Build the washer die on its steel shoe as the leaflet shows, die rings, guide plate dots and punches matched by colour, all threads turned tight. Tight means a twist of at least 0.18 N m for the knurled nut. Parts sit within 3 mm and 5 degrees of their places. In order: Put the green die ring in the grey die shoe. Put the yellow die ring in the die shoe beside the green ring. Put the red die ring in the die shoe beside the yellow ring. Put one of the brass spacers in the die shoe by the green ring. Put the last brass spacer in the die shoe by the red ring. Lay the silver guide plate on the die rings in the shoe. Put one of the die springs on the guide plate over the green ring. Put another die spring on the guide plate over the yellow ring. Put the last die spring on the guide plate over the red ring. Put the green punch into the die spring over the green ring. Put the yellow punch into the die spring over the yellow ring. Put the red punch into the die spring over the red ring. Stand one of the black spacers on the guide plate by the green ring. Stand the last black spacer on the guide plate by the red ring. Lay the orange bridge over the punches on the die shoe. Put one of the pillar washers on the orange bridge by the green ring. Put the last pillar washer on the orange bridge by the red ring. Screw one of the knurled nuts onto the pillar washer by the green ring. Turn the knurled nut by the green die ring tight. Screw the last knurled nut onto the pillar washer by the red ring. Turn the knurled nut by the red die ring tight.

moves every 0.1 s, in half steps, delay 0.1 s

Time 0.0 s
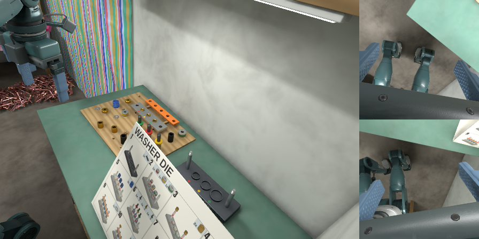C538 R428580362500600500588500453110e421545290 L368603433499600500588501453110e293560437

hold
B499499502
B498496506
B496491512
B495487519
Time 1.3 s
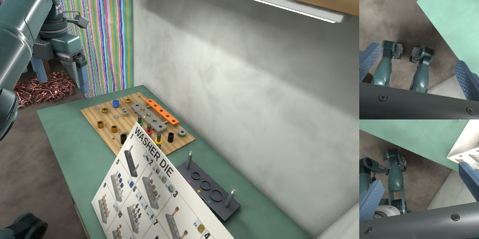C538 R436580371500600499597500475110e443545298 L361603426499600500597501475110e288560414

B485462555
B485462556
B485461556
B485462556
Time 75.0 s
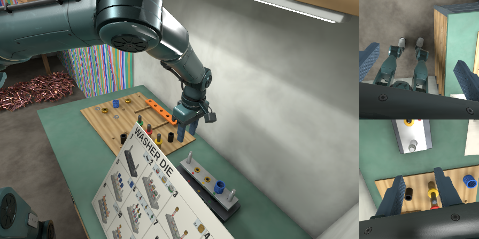C538 R520622379500600500429500430043e485521330 L330554422499600500595501533110e277512371

hold
hold
hold
hold
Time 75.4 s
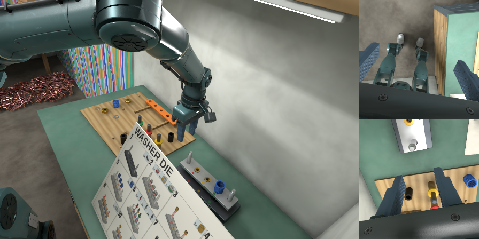C538 R519622379500600500429500430043e485521330 L330554423499600500594501533110e277512371

R474516498500502500500
R446534497500504500500
R422542499500506500500
R409542499498508501500
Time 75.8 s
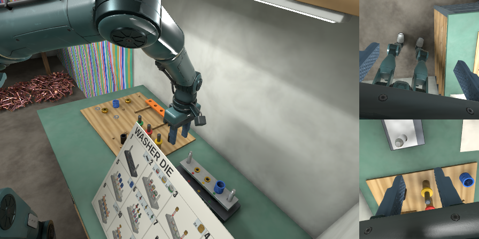C538 R514625379500600500428500431043e485520330 L330554423499600500594501533110e277512371

R402540498500510500500e499486528
R402540497500510500500
R402542497500510500500
R407544500500510500500
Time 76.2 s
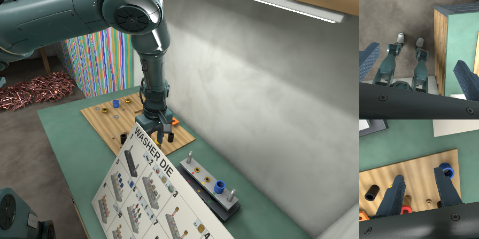C538 R493634378500600500423500436043e485517337 L330554423499600500594501533110e277512371

R428548499500508500500e512528540
R455546498500506500500
R481530500
R494510500
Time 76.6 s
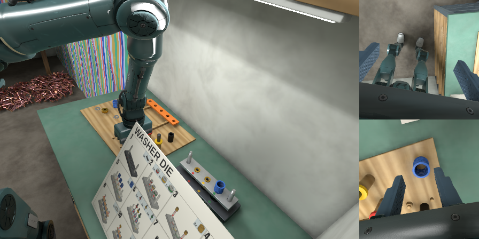C538 R477645378500600500420500440043e487521347 L330554423499600500594501533110e277512371

hold
hold
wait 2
R502500499
R503500497
